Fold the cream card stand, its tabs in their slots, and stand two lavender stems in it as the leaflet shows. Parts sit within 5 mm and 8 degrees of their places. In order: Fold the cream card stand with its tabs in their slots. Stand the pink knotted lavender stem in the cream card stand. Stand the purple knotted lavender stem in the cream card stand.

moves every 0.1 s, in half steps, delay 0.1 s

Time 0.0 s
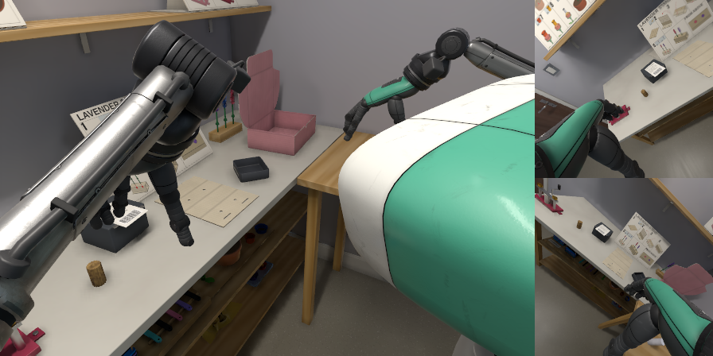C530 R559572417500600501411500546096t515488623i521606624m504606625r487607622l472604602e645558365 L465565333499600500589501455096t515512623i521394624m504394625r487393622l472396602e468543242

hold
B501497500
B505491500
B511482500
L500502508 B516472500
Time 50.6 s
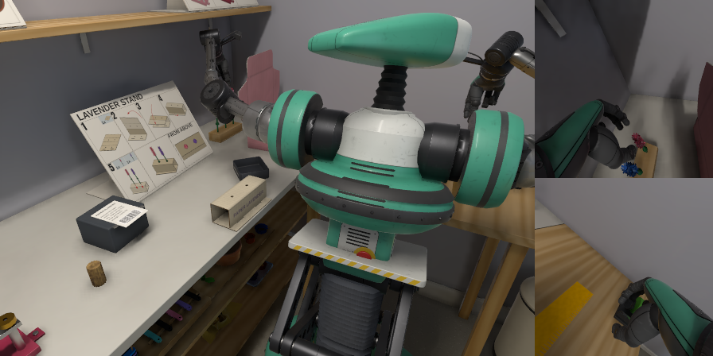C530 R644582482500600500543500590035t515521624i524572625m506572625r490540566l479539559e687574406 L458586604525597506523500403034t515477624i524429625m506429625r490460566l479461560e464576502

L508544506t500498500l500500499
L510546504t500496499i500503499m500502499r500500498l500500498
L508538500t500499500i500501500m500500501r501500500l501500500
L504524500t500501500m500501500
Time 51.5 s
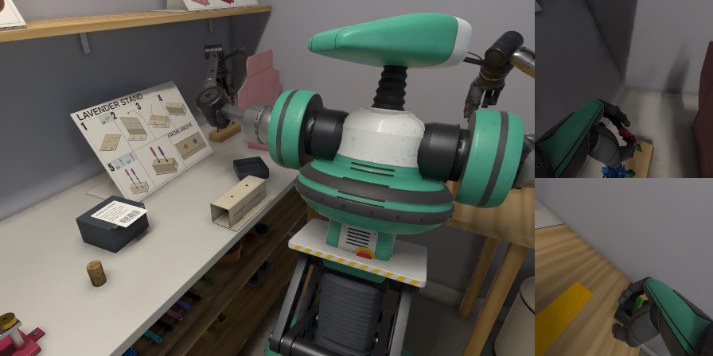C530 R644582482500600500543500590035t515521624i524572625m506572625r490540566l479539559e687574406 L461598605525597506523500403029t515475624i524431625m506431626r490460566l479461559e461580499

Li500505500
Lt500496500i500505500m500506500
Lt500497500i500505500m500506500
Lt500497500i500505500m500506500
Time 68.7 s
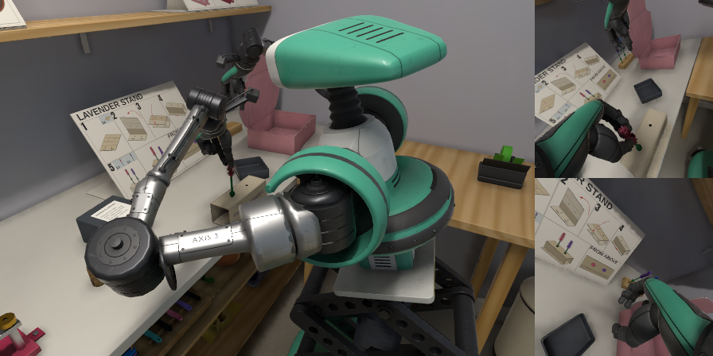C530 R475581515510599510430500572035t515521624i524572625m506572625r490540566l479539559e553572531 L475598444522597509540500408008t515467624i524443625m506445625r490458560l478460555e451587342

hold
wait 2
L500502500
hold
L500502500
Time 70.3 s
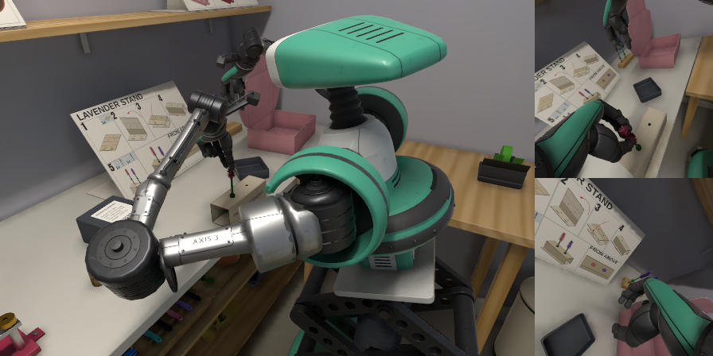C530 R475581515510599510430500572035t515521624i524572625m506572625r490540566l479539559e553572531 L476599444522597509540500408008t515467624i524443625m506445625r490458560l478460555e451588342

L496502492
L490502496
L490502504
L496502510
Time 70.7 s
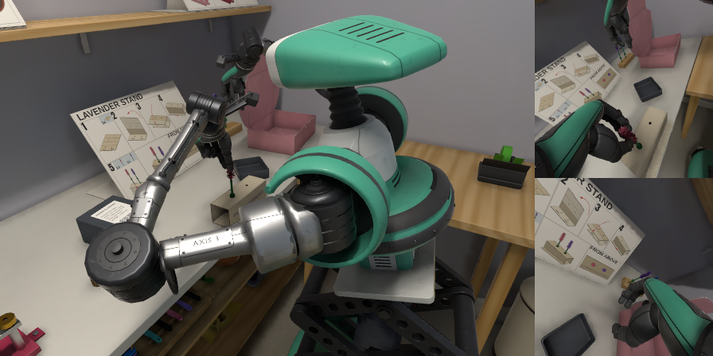C530 R475581515510599510430500572035t515521624i524572625m506572625r490540566l479539559e553572531 L475599443522597510540500408008t516467624i524443625m506445625r490458560l478460555e451588341

L502502510
L504502504498500500500
L504504496
hold
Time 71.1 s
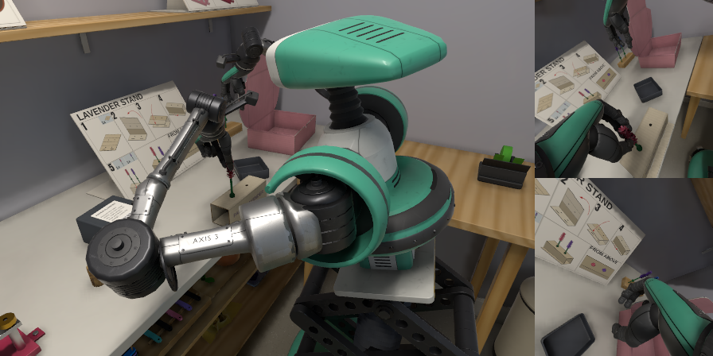C530 R475581515510599510430500572035t515521624i524572625m506572625r490540566l479539559e553572531 L475599444523597509540499408008t516467624i524443625m506445625r490458560l478460555e451588343

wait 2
Lt500498500i500502500
Lt501500500i500501500
L500500498t500501500i500499500m500499500
Lt500502500i500498500m500498500
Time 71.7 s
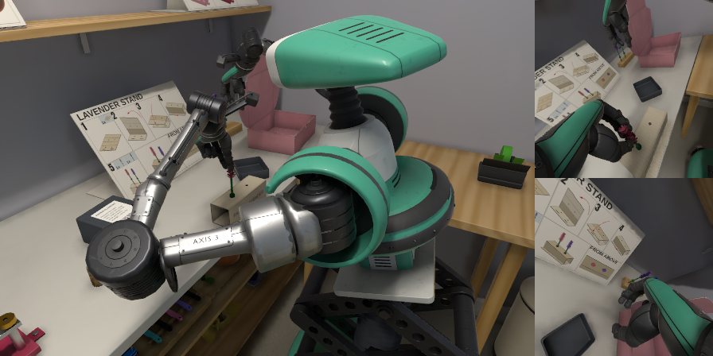C530 R475581515510599510430500572035t515521624i524572625m506572625r490540566l479539559e553572531 L475600444523597509540499408009t515468625i524442626m506446625r490458560l478460555e451588342

Lt500502500i500497500m500497500
Lt500503500i500497500m500496500
Lt500505500i500494500m500491500r500500502l500500502
Lt500502500m500492500r500502503l501501503
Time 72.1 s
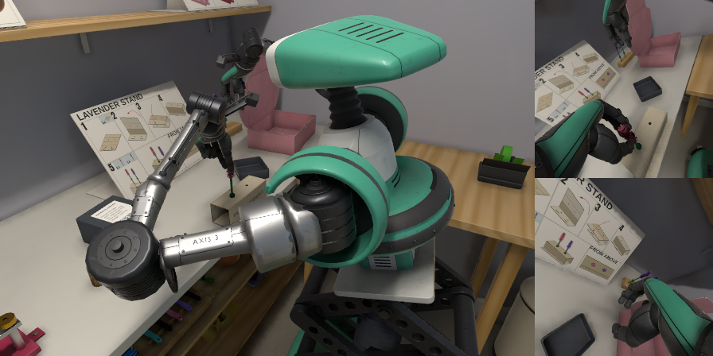C530 R475581515510599510430500572035t515521624i524572625m506572625r490540566l479539559e553572531 L475600444523597509540499408015t515471625i524439626m506442625r490458560l478460555e451588342

Lr500502503
Lr500501503l500501502
L500494500t500502500i499497499m500497500l500500502
L500486500m500497500r500500502
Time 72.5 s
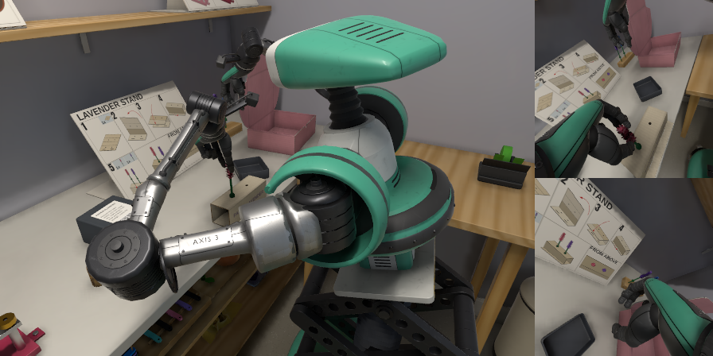C530 R475581515510599510430500572035t515521624i524572625m506572625r490540566l479539559e553572531 L475600444523597509540499408023t515472625i524434626m506435625r490460564l479461558e451588342

L502474500t500504500i500496500m500496500
L502460500t500504500i500497500m500496500e496476508
L500452500t500504500i500497500m500496500e496470510
L500448500
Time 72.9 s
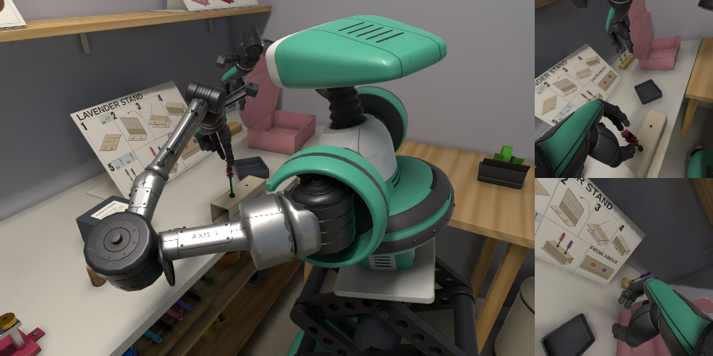C530 R475581515510599510430500572035t515521624i524572625m506572625r490540566l479539559e553572531 L475593444523597509540499408032t515476625i524430625m506430625r491460565l479461559e451585343

L500456500
L500468500i500499500
L500480500
hold
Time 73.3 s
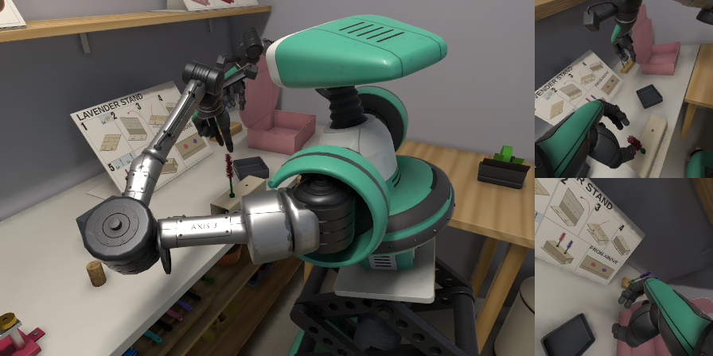C530 R475581515510599510430500572035t515521624i524572625m506572625r490540566l479539559e553572531 L475585444523597509540499408035t515478625i524428625m506428625r491460566l479461559e450580346

hold
hold
R494498508 L498498494
R486500518500502500500 L494494488
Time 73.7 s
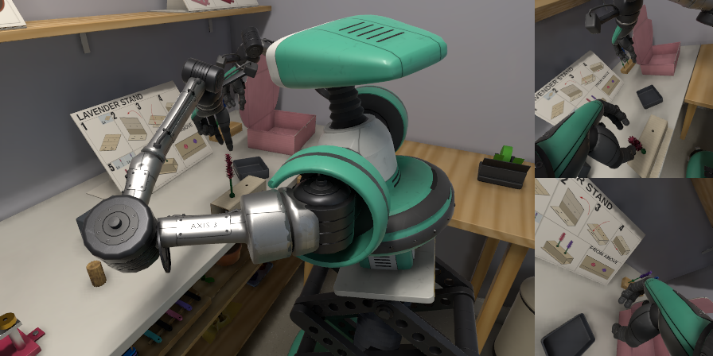C530 R475581515510599510430500572035t515521624i524572625m506572625r490540566l479539559e553572531 L475584444523597509540499408035t515478625i524428625m506428625r491460566l479461559e450580346

R476500530502504500500 L488490478
R468500542502506498500 L482488470
R458500556502508498500 L476486458500498500500
R450500570502510500500 L472486448498496500500
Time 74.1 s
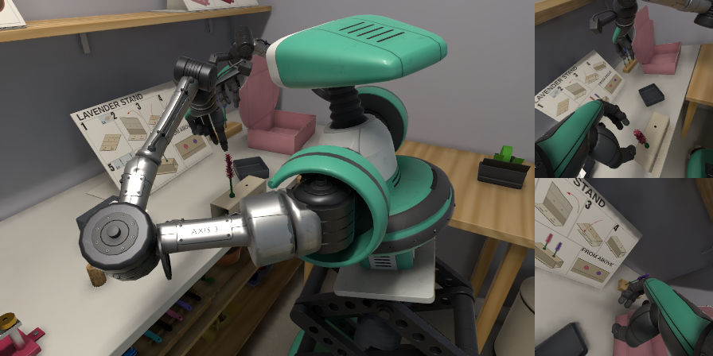C530 R469581523512599510433501574035t515521624i524572625m506572625r490540566l479539559e551572531 L472582438522597509540499408035t515478625i524428625m506428625r491460566l479461559e451580342

R446500580504510500500 L470486442498492502500
R446502586504510500500 L470488438498490504500
R452502590504508500500 L468492434496488506500
R456500594504506500500e470488488 L466494434494486506500
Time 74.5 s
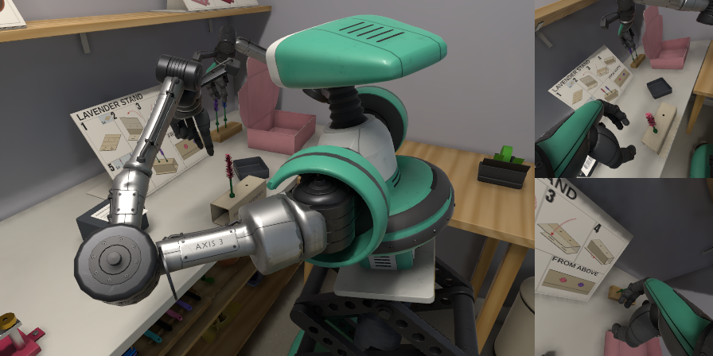C530 R458581541514599509439501579035t515521624i524572625m506572625r490540566l479539559e543572529 L465580425520598509546499411035t515478625i524428625m506428625r491460566l479461559e454580331

R462500596502506502500e468486486 L468494434494484506500e530490442
R466500598502506502500e466490482 L468496432494484508500
R470500594e464484480 L468494432494482508500
R476502590e460484478 L468498432494482506500
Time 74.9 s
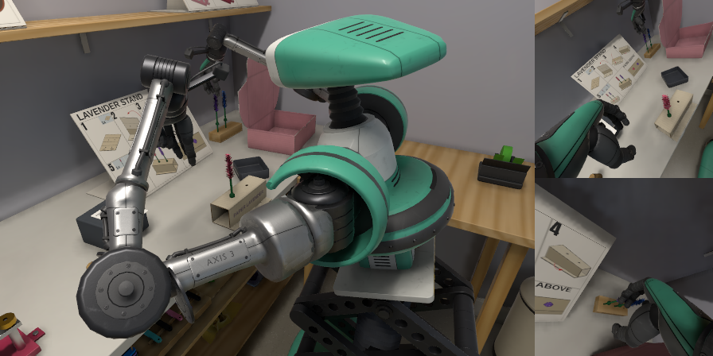C530 R450582562515598509442502581035t515521624i524572625m506572625r490540566l479539559e535569525 L457579411513599508557499418035t515478625i524428625m506428625r491460566l479461559e461579318

R480502578 L466498434494484506500
R484498562504502502500 L468494438496486508500
R490496544 L476496448496488506500
R494496528 L482496458496490504500
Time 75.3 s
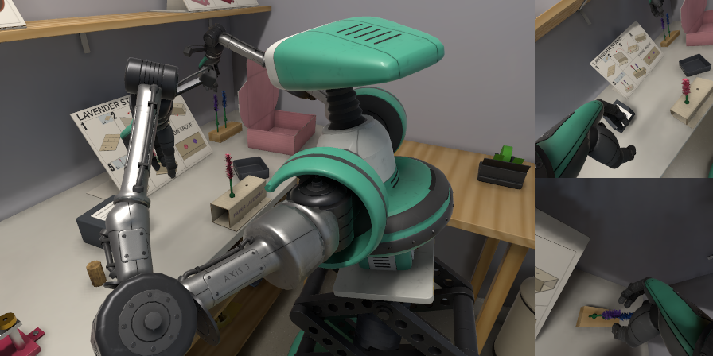C530 R446582577515598509442501582035t515521624i524572625m506572625r490540566l479539559e526565520 L449578397508600506566499425035t515478625i524428625m506428625r491460566l479461559e469579307

R496498514 L486498470498492504500
L490500482498494502500
L496500490
hold
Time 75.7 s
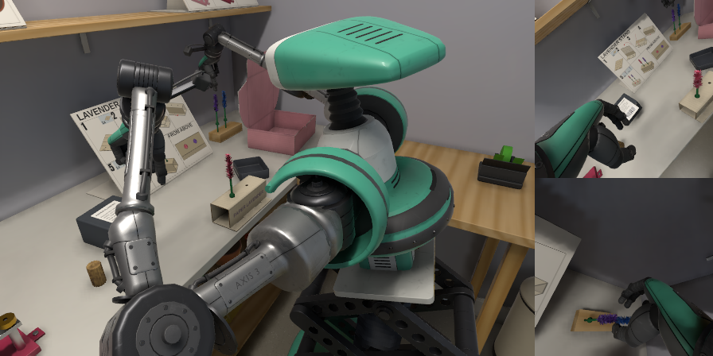C530 R445582579515598510442501582035t515521624i524572625m506572625r490540566l479539559e522564517 L447578391506600505570500428035t515478625i524428625m506428625r491460566l479461559e474578302

L500498500
hold
hold
hold
hold
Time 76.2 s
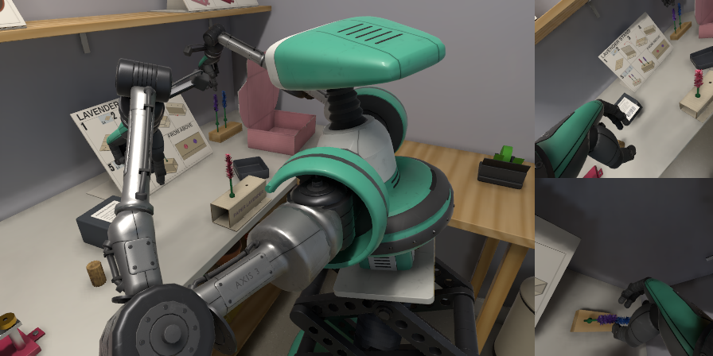C530 R445582579515598510442500582035t515521624i524572625m506572625r490540566l479539559e523564517 L446578391506600504570499429035t515478625i524428625m506428625r491460566l479461559e474578302

R500498500
hold
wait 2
R502504500
R506512502t500502500i500498500m500498500
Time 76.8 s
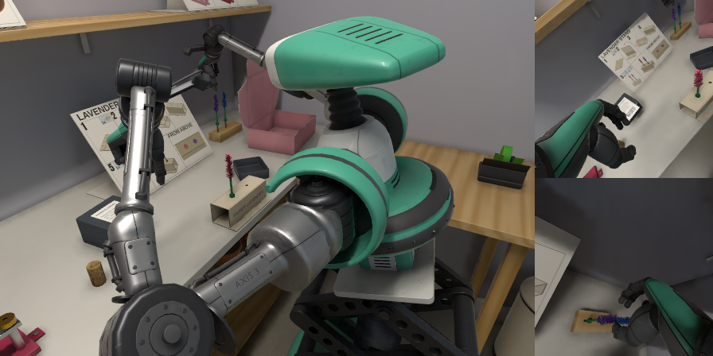C530 R445582579514598510442500582035t515521624i524572625m506572625r490540566l479539559e522564517 L446578391506600504570499429035t515478625i524428625m506428625r491460566l479461559e474578302

R508524504t500504500r500500499
R508534506t500502500m500498500
R508542506t500502500i500499500
R508544504t500504500i500498500m500498500r500501498l500500498
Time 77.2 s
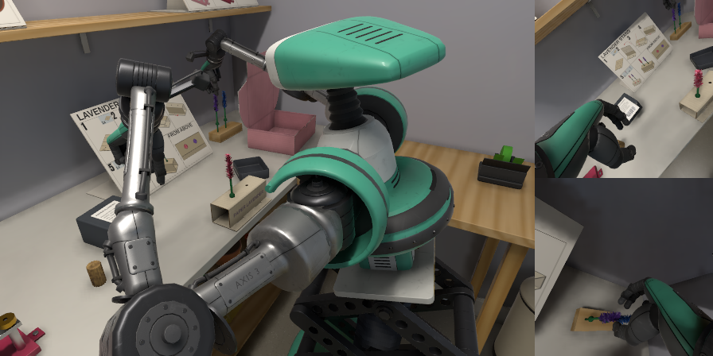C530 R447588581514598510442500582031t515524624i524570625m506570625r490540566l479539559e526567520 L447578391506600504570499429035t515478625i524428625m506428625r491460566l479461559e474578302

R506534502t500501500i500499500m500499500r500501500l499500500
R504520500r500500501l500500501
R502510500t500498500
R500502500
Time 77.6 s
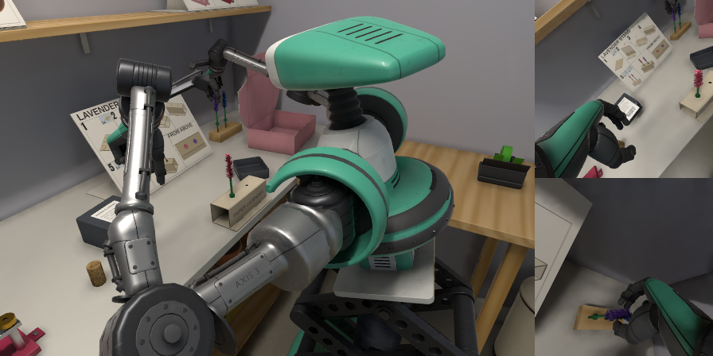C530 R448595581515598510442500582028t515526624i524569625m506568625r490540566l479539559e529572523 L447578391506600504570499429035t515478625i524428625m506428625r491460566l479461559e474578302

hold
Rt500502500i500498500m500497500
Rt500504500i500496500m500495500
Rt500504500i500496500m500495500
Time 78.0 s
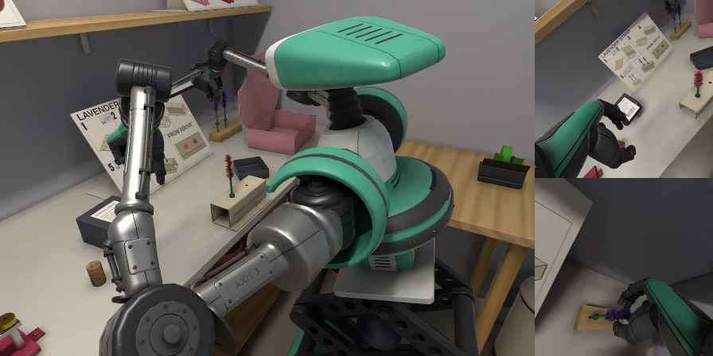C530 R447595581514598510442500582027t515526624i524568625m506567625r490540566l479539560e529572523 L446578391506600504570499429035t515478625i524428625m506428625r491460566l479461559e474578302

Rt500504500i500496500m500495500
Rt500504500i500496500m500495500
Ri500495500m500495500
Rt500504500i500495500m500495500
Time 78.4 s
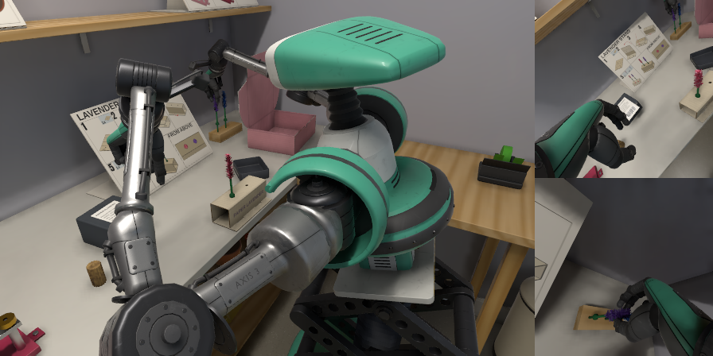C530 R447595581514598510442500582015t515531624i524562625m506560625r490540566l479539560e529572523 L447578391506600504570499429035t515478625i524428625m506428625r491460566l479461559e474578302

Rt500504500i500495500m500495500
Rt500504500i500495500m500495500
Rt500499500i500495500m500499500
Rt500503499i500499499m500498499
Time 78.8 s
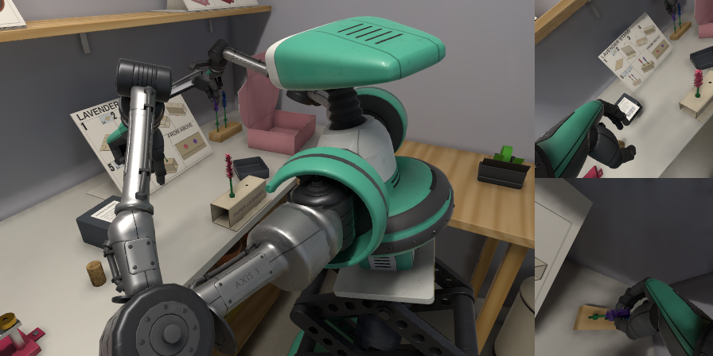C530 R448595581514598510442500582008t515533625i524557626m506555626r490540566l479539560e529572523 L447578391506600504570499429035t515478625i524428625m506428625r491460566l479461559e474578302

Rt500506498r500500497l500500498
Rt501507499i499499500m500497499
Ri499498500r500500497l500500497
Rt500505499i499497499r500500497
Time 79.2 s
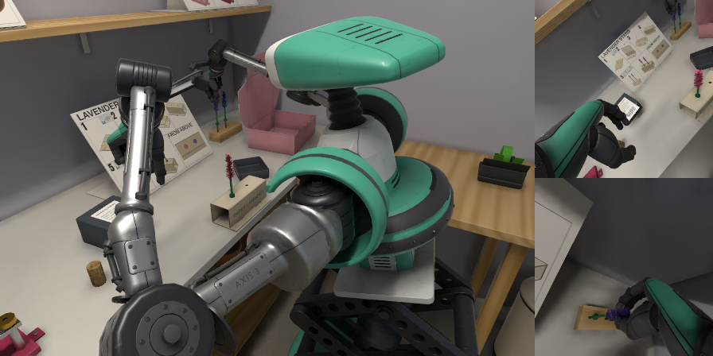C530 R447595581514598510442500582007t515534624i524557626m507555626r490540564l479539558e529572523 L447578391506600504570499429035t515478625i524428625m506428625r491460566l479461559e474578302

Rr500501498l500501498
hold
R502498500
R502488500
R500476500
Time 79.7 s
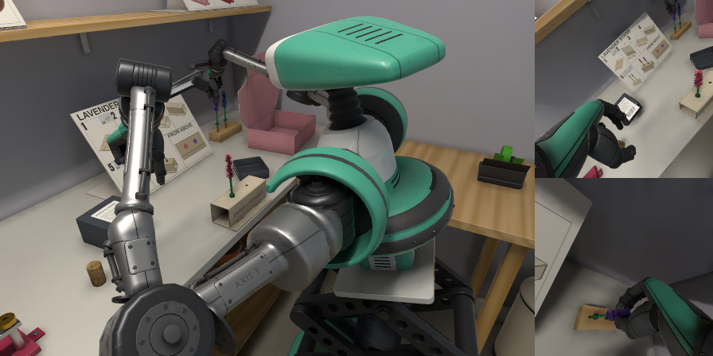C530 R448594581515598510442500582007t515534625i524557625m507555626r490541561l478540556e529572523 L446578391506600504570499429035t515478625i524428625m506428625r491460566l479461559e474578302

R500458500
R500448500
R500452500
R500466500
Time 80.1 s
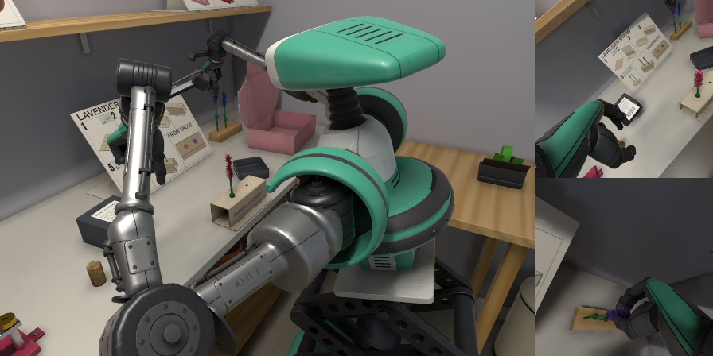C530 R448586581514598510442500582007t515534625i524557625m507555626r490541561l478540556e526568521 L447578391506600504570499429035t515478625i524428625m506428625r491460566l479461559e474578302

R500482500
hold
hold
hold
R502498492r500500499l500500499
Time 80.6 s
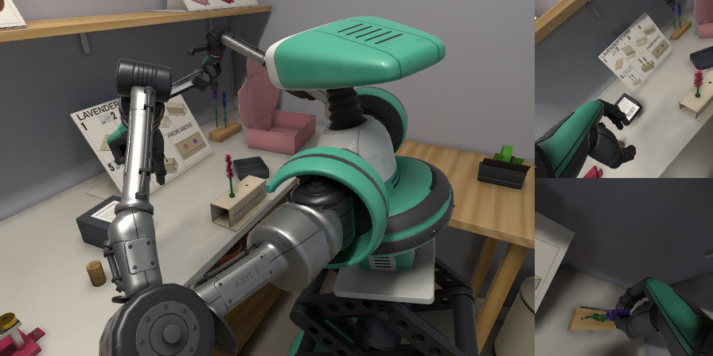C530 R448582581514598510442500582007t515534625i524557625m507555626r490541561l478540556e525565519 L446578391506600504570499429035t515478625i524428625m506428625r491460566l479461559e474578302

R504498478500498500500
R508498462
R514496448500496500500e544512526
R516494430498494500500e544506526
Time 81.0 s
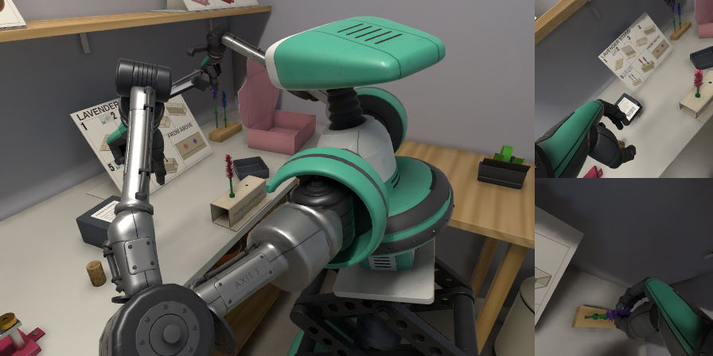C530 R448582577514598511442500581007t515534625i524557625m507555626r490541560l478540555e528567522 L446578391506600504570499429035t515478625i524428625m506428625r491460566l479461559e474578302

R518492418498494500500e540508522
R520494410498490498500
R522488408498486500500
R526486404496482500500
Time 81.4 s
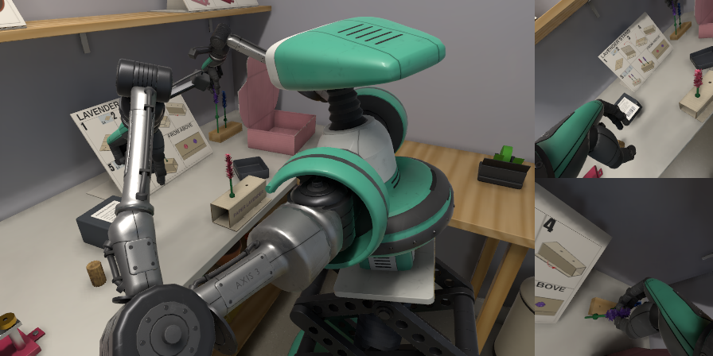C530 R452581560513598512437499578007t515534625i524557625m507555626r490541560l478540555e538569527 L446578391506600504570499429035t515478625i524428625m506428625r491460566l479461559e474578302

R528484402496478498500
R528486400498474498500
R524486402498474498500
R522486404498472498500e512492502
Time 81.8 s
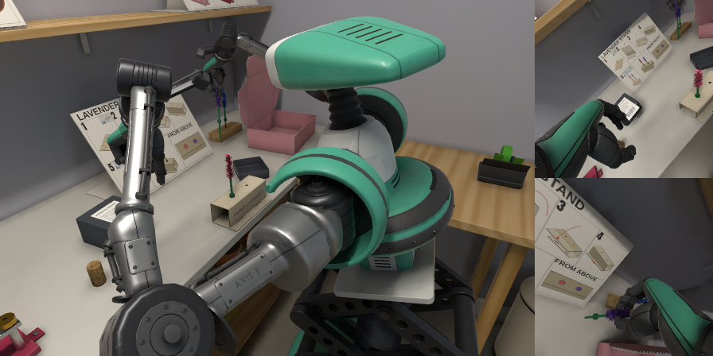C530 R457578539511598514426499567007t515534625i524557625m507555626r490541560l478540555e544571529 L447578391506600504570499429035t515478625i524428625m506428625r491460566l479461559e474578303

R520486404496468500500
R518486406496466500500
R516488408498464498500
R512488410498464498500
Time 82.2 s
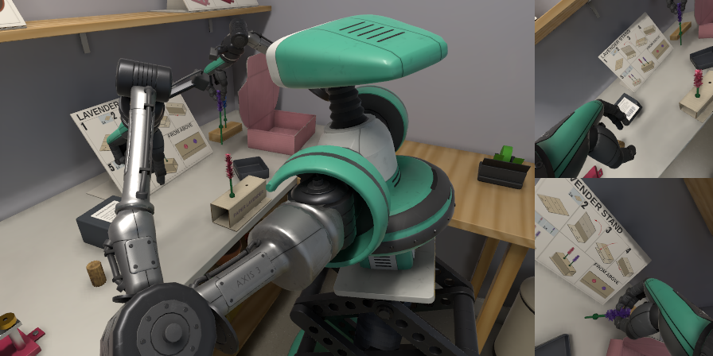C530 R462575519508598516413499549007t515534625i524557625m507555626r490541560l478540555e547570530 L447578391506600504570499429035t515478625i524428625m506428625r491460566l479461559e474577302

R512488412498466500500
R512490420498468500500
R512492434498474500500e492492496
R508494454498482500500
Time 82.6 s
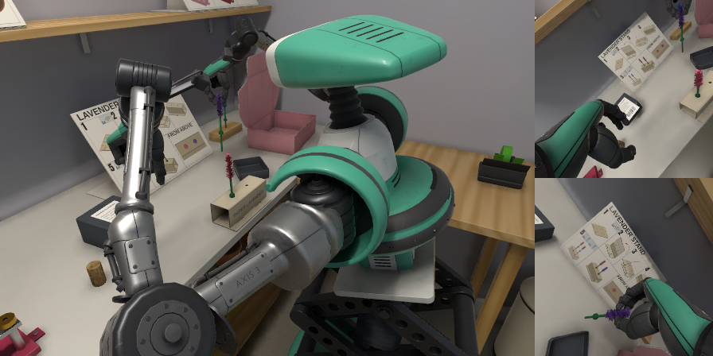C530 R464573500504598518403499525007t515534625i524557625m507555626r490541560l478540555e545570529 L446578391506600504570499429035t515478625i524428625m506428625r491460566l479461559e474577302

R504494470498488500500
R502498486
R500498496
Ri500499500m499496498
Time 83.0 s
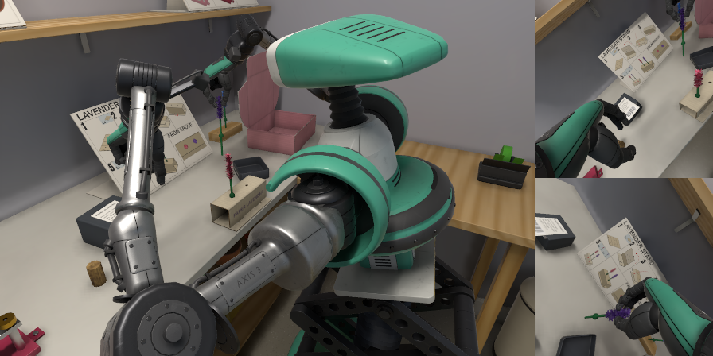C530 R465573493502598518401500516007t515534625i524557625m507555626r490541560l478540555e544569529 L447578391506600504570499429035t515478625i524428625m506428625r491460566l479461559e474577302

hold
B499500499
B492504492
R502500500500498500500 B479511480
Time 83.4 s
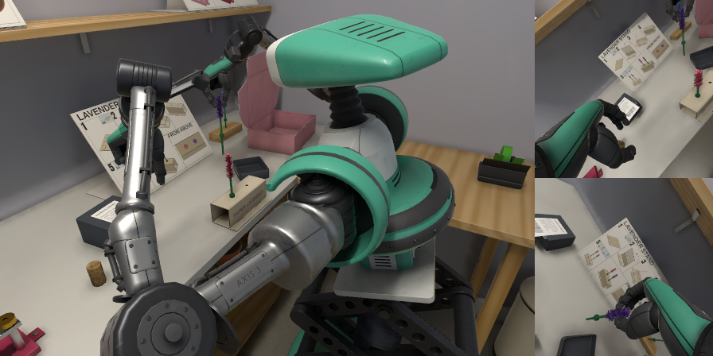C530 R465572493502598517401500516007t515534624i524557626m506555626r490541560l478540555e544569529 L447578391506600504570499428035t515478625i524428625m506428625r491460566l479461559e474577302

B467517469
B461519464
B463518466
B473514475
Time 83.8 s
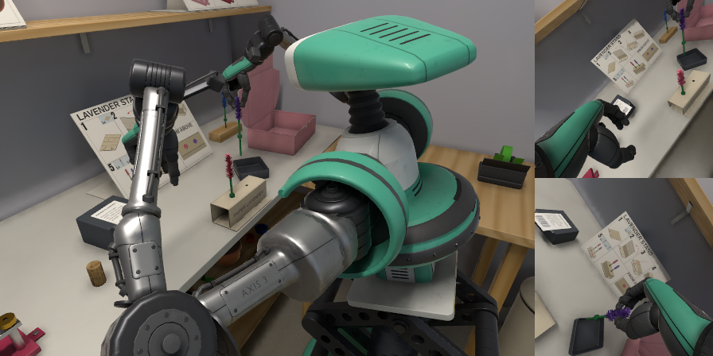C530 R482572490504598517403500523007t515534624i524557626m506555625r490541560l478540555e564569519 L455578390506600504564499423035t515478625i524428625m506428625r491460566l479461559e476577299

B487507487
hold
hold
Ri499497499m500497499
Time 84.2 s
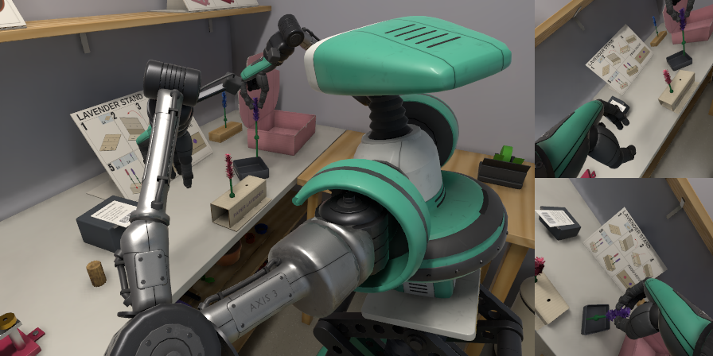C530 R492572487504598517404499528007t515534624i524557626m506555625r490541560l478540555e574569513 L460578388506600504560500420035t515478625i524428625m506428625r491460566l479461559e476577297

hold
hold
hold
hold
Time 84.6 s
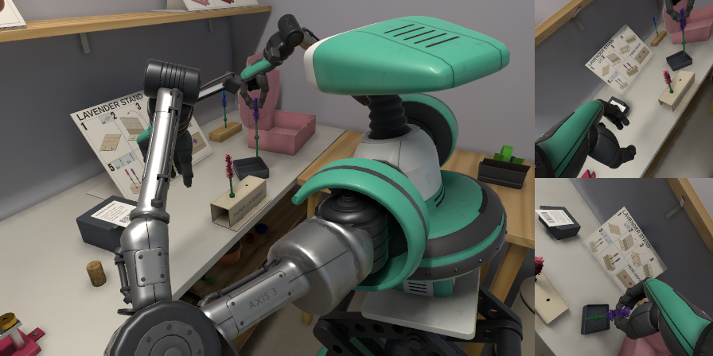C530 R492572488504598517404500528007t515534624i524557626m506555626r490541560l478540555e574569513 L460578389506600504560499420035t515478625i524428625m506428625r491460566l479461559e476577297

hold
hold
R498500488500498500500
R494500476
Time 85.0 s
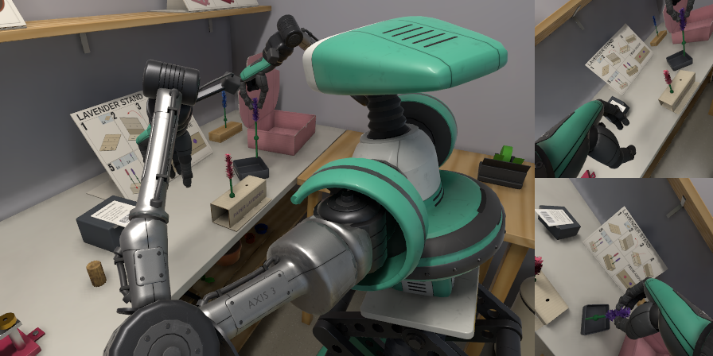C530 R492573488505598517404500528007t515534624i524557626m506555626r490541560l478540555e574569513 L460578389506600504560499420035t515478625i524428625m506428625r491460566l479461559e476577297

R490502458500494498500
R486502442500492498500t499505498
R482502430500490500500
R480502428500490500500
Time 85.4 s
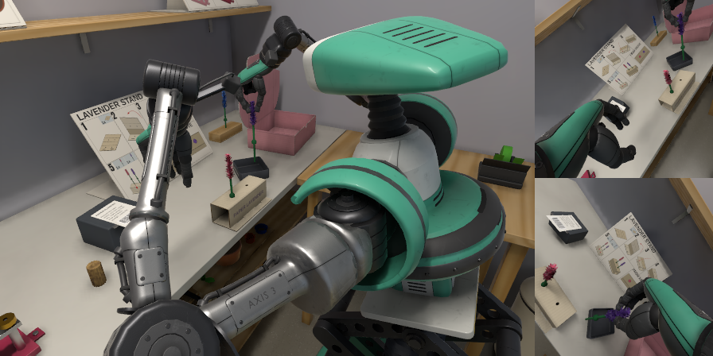C530 R490573481505598517403501524007t515534624i524557626m506555626r490541560l478540555e569568512 L460578389506600504560499420035t515478625i524428625m506428625r491460566l479461559e476577297

R482504430500492498500
R484504436500492498500
R488502452500492500500e472490486
R494502468e484490490
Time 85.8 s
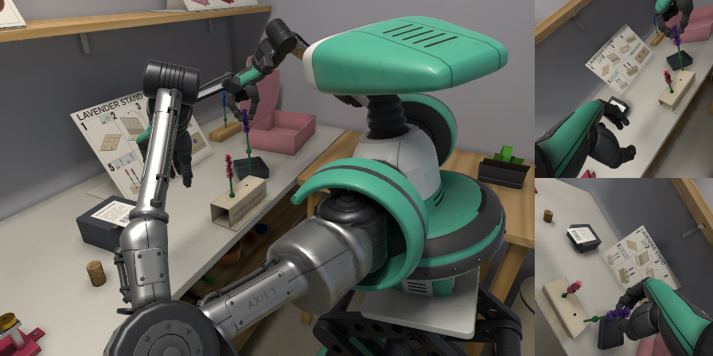C530 R485574465505598518401501517007t515534624i523557626m506555626r490541560l478540555e558566508 L460578389506600504560499420035t515478625i524428625m506428625r491460566l479461559e476577297

R498500484
hold
hold
hold
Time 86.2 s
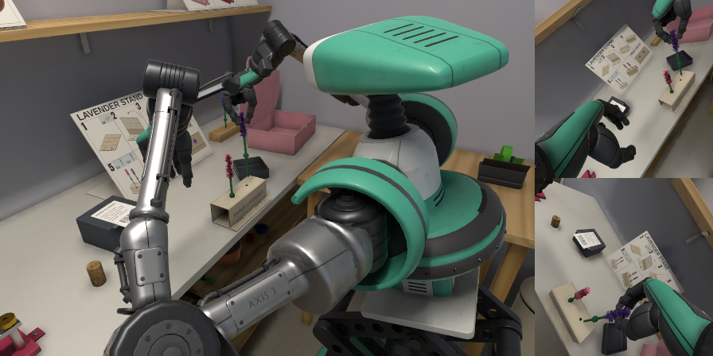C530 R484574460504598518401501515007t515534624i523557626m506555626r490541560l478540555e556565506 L460578389506600504560499420035t515478625i524428625m506428625r491460566l479461559e476577297

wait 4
R502504498
R504510494498500502500
R506514492498500504500
R504514494
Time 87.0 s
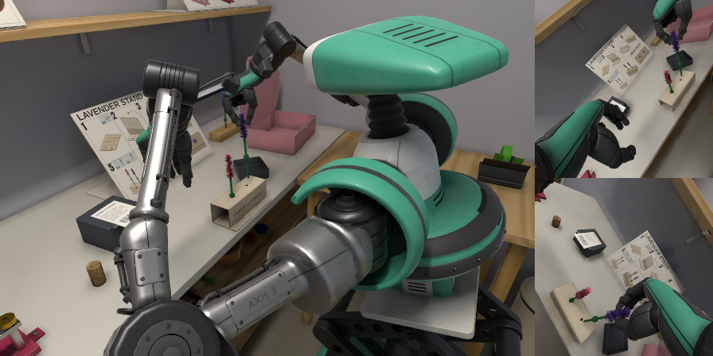C530 R484575460504598517401501515007t515534624i523557626m506555626r490541560l478540555e556566507 L460578389506600504560499420035t515478625i524428625m506428625r491460566l479461559e476577297

R502512496500500502500
R500508500
R500504500
hold
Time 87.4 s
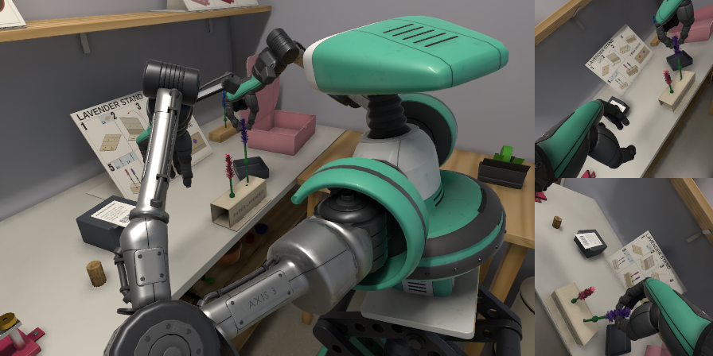C530 R485578459502599517401499515007t515534624i523557626m506555626r490541560l478540555e557567507 L460578389506600504560499420035t515478625i524428625m506428625r491460566l479461559e476577297

hold
R500504502
R498510502
R496512504
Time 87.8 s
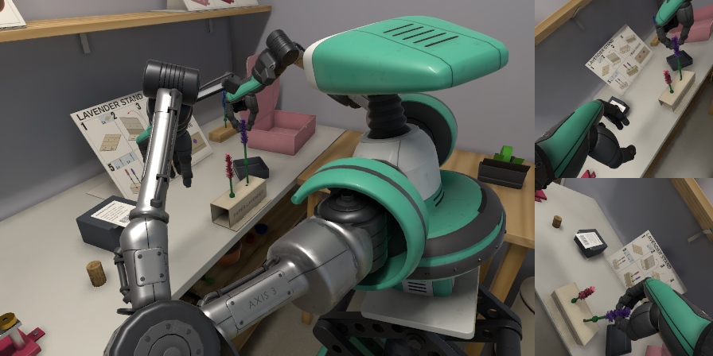C530 R485579459502599517401499515007t515534624i523557626m506555626r490541560l478540555e557568507 L460578389506600504560499420035t515478625i524428625m506428625r491460566l479461559e476577297

R496514504
R498512502
R500510498
R502506498
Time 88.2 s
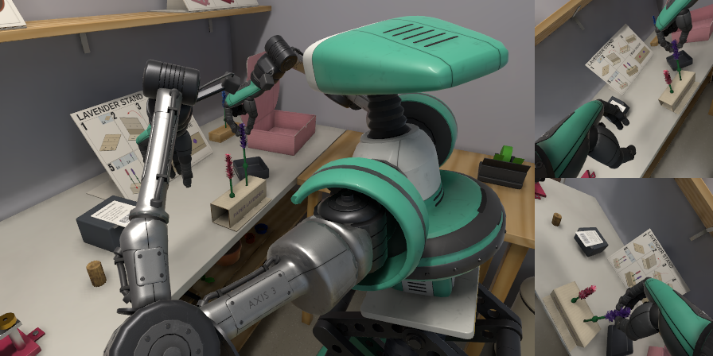C530 R484582460502599517401499515007t515534624i523557626m506555626r490541560l478540555e558569508 L460578389506600504560499420035t515478625i524428625m506428625r491460566l479461559e476577297

hold
hold
hold
R500510500
R500526500
